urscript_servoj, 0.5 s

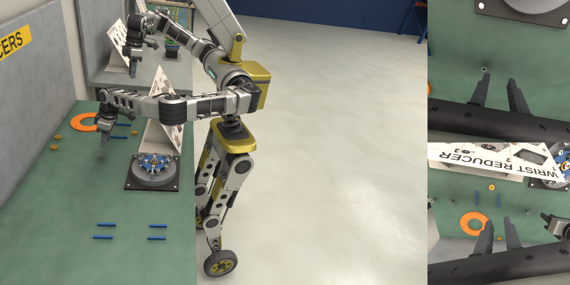R joints 116 39 -93 105 -72 94 -119, 421 -136 324, 11 3 -99, -10 99 1, 20. L joints 92 19 -102 76 -92 71 -141, 549 67 128, 17 -6 -98, 32 95 0, 32. Torso joints 475. Base. Camera 511 1076 824, -32 -76 -56, -94 31 12
servoj([2.0255, 0.6844, -1.6219, 1.8299, -1.2596, 1.6401, -2.0853]) # right
rq_move(209) # right
servoj([1.6092, 0.3362, -1.7851, 1.3216, -1.6014, 1.2420, -2.4593]) # left
rq_move(181) # left
set_torso([0.475])
set_base([0.000, 0.000, 0.0000])

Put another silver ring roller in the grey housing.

servoj([2.0805, 0.9439, -1.6132, 1.8021, -1.1931, 1.8499, -2.1879]) # right
servoj([1.5051, 0.1644, -1.7948, 1.0895, -1.6311, 1.1641, -2.5710]) # left
set_base([0.000, 0.000, 0.0001])
